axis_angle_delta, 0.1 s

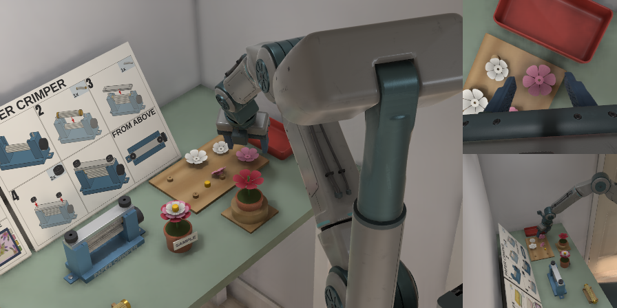R 692 -223 55, 25 -28 -93, -75 -66 0, 70. Camera -467 574 1158, 66 -42 -62, -57 -82 -4

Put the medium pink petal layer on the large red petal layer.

position: 0.2 0.0 -0.8; gripper: 6.6
